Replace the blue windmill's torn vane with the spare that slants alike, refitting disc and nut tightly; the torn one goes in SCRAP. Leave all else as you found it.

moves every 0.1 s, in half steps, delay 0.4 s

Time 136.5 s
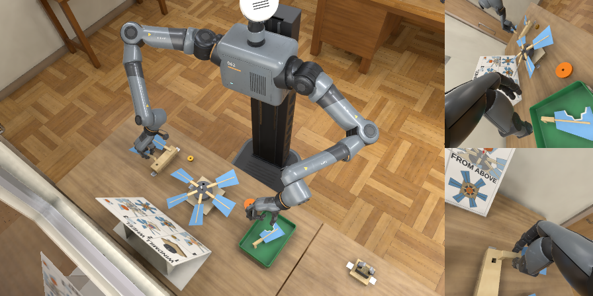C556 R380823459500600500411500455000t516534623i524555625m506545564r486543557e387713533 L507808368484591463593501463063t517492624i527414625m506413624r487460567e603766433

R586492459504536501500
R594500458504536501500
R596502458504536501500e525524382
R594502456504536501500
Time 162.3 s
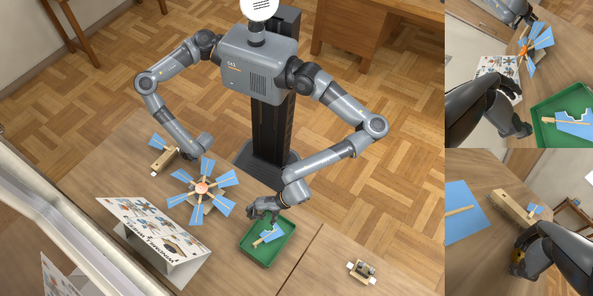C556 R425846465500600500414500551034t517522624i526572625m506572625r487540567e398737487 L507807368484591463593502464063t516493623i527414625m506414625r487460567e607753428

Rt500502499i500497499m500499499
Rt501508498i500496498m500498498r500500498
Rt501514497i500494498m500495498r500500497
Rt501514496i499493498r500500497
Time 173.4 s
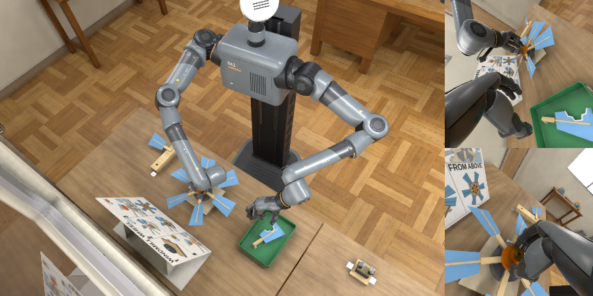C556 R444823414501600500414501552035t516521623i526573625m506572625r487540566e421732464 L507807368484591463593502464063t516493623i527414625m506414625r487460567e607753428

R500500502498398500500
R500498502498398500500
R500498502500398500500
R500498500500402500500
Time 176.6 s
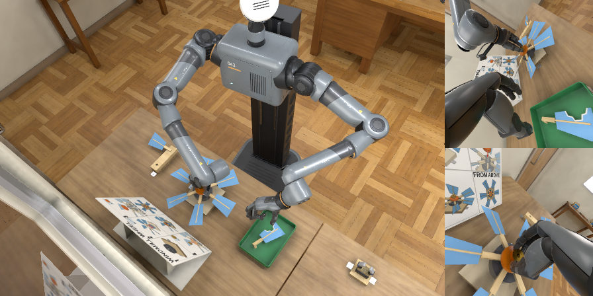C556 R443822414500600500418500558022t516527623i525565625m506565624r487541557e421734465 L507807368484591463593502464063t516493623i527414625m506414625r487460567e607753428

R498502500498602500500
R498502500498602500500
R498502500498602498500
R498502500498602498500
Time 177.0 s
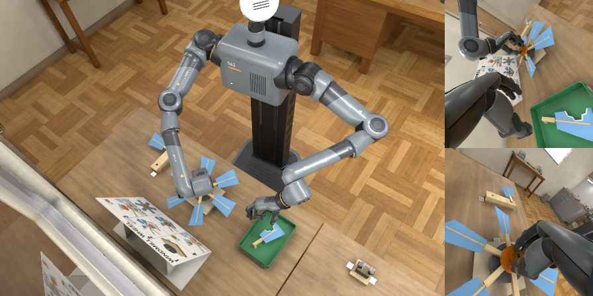C556 R443822415500600501493499600022t516527623i525565625m506565624r487542557e424746465 L507807368484591463593502464063t516493623i527414625m506414625r487460567e607753428

R498502498498602500500
R496502498500604500500
R496500499498604500500
R496502499498602500500
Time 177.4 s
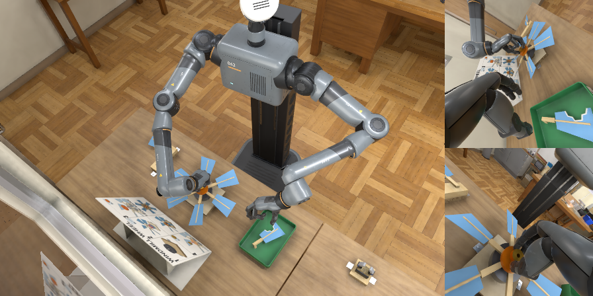C556 R443823415500600500558500582022t516527623i525565625m506565624r487542557e417750471 L507807368484591463593502464063t516493623i527414625m506414625r487460567e607753428

R496502499498602500500
R496500499498602500500
R496500499498600500500
R496500499498594500500e470478559
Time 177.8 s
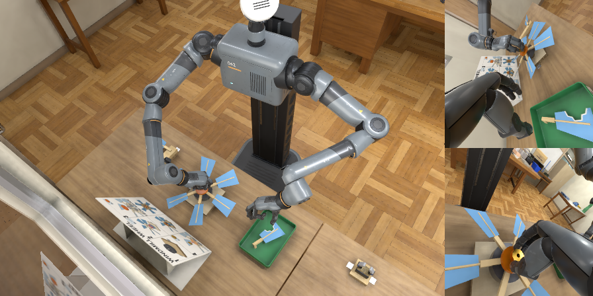C556 R444823415500600501599500517022t516527623i525565625m506565624r487542557e404755486 L508807368484591463593502464063t516493623i527414625m506414625r487460567e607753428

R496500499496582499500
R496500499496568499500
R496500499498542502500
hold
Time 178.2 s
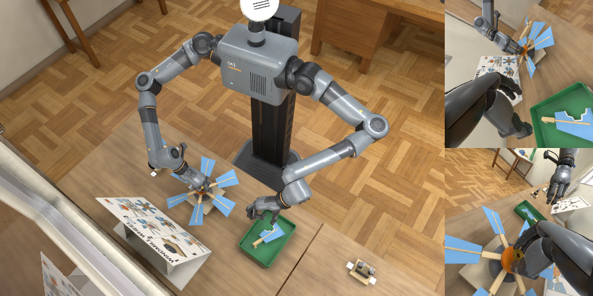C556 R444823415500600501577501437022t516527623i525565625m506565624r487542557e392753506 L508807368484591463593502464063t516493623i527414625m506414625r487460567e607752428

hold
R496500499498498502500
hold
Rt503515496i499491497m500493497r500501500
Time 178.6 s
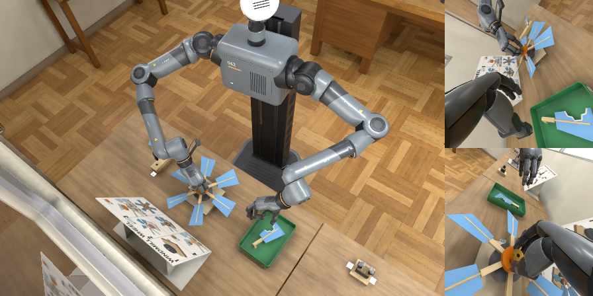C556 R444823415501600500552500414022t516527623i525565625m506565624r487542557e390748508 L508807368484591463593502464063t516493623i527414625m506414625r487460567e607752428

Rt501506499i500496499m500497499
Rt500499500i500501500m500501500r500499500
Ri500501500m500501500r500499500
Rt500499500i500501500m500502500
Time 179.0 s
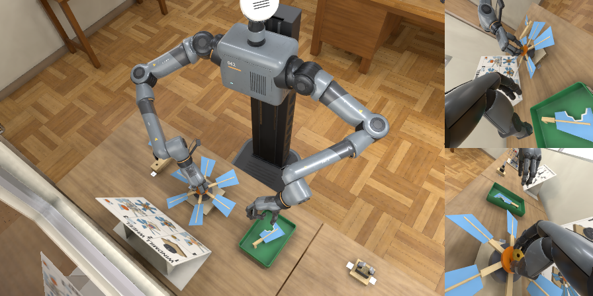C556 R444823415501600500552499414022t516527623i525565625m506565624r487542557e390748508 L508807368484591463593502464063t516493623i527414625m506414625r487460567e607752428

R498500500500478502500t500498500i500502500m500502500
R498500500500452502500t500495500i500504500m500505500
R500502500500430502500i501506499m500505500r500499505
R500502500500414500500t500498500i500504499
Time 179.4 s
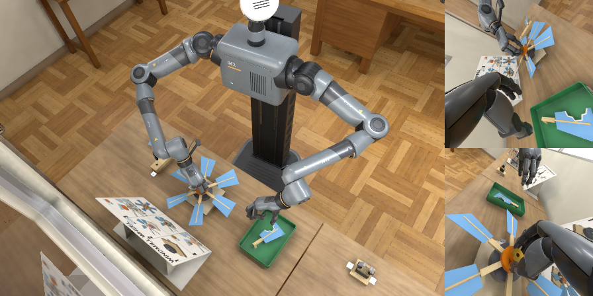C556 R443823415501600500552499415026t517525623i525568625m506567625r487542557e390747508 L507807368484591463593502464063t516493623i527414625m506414625r487460567e607752428

R500500498500404500500i500501500r500499506
R500500498500400502500r500500505
R500498498500398502500i500499500r500500504
R500500498500396502500
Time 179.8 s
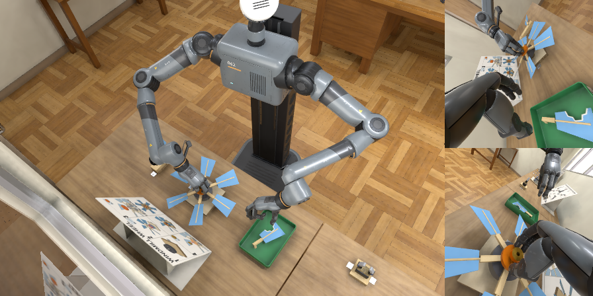C556 R443823415500600500586500450035t516521623i526574624m506572625r487541561e393754504 L507807368484591463593502464063t516493623i527414625m506414625r487460567e607752428

R500500498500396502500
R502500500500398502500r500500501
R502500500499396504500
R500500498499396504500
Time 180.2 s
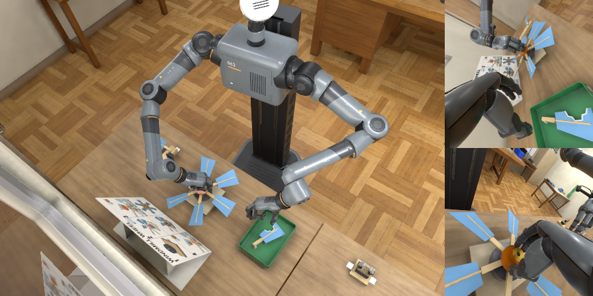C556 R443823415501600499597499525035t516521623i526573625m506573625r487541566e403755487 L507807368484591463593502464063t516493623i527414625m506414625r487460567e607752428

R498500498499396504500
R498500500499396506500
R500500500497396506500
R500500500498396504500
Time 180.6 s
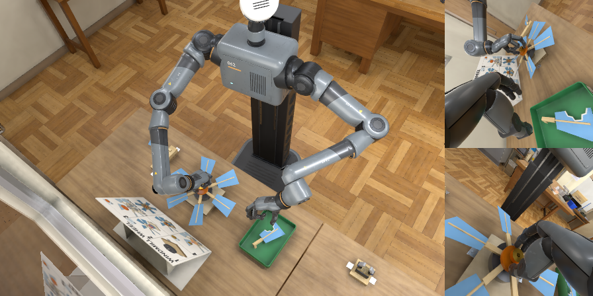C556 R444823414502600500551499586035t516521623i526573625m506573625r487541567e417750471 L507807368484591463593502464063t516493623i527414625m506414625r487460567e607752428

R498500500499396504500
R498498500499396504500
R500498500500396502500
R500500500500398502500
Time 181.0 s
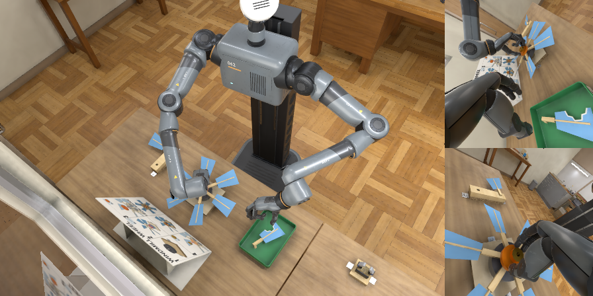C556 R444823414501600499475501597035t516521623i526573625m506573625r487541567e424744465 L507807368484591463593502464063t516493623i527414625m506414625r487460567e607752428

R500500502500398502500
R500498502498398500500
R500498500500398500500
R502498502500398500500
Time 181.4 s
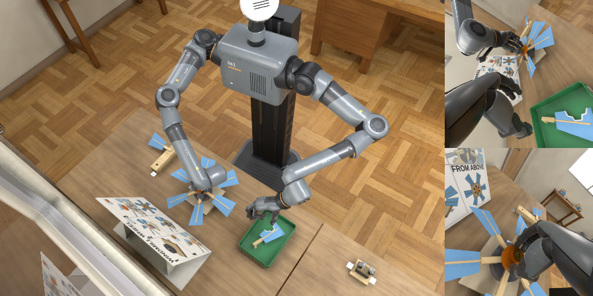C556 R444823414500600500419500559035t516521623i526573625m506573625r487541567e422737464 L507807368484591463593502464063t516493623i527414625m506414625r487460567e607752428

R502500502500398500500
R500500502498398500500
R498498502498400500500
R498498502500400500500
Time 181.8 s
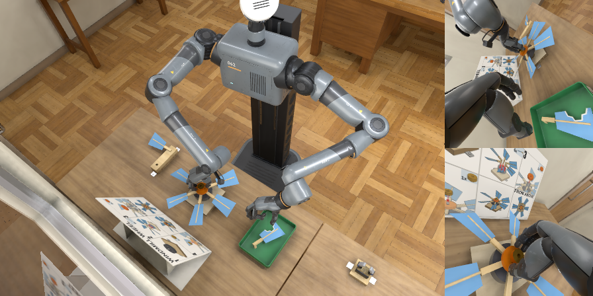C556 R443823414500600500404500474035t516521623i526573625m506573625r487541567e414723469 L507807368484591463593502464063t516493623i527414625m506414625r487460567e607752428

R500498502500410500500
R500498500498426500500
R498500498498452500500
hold
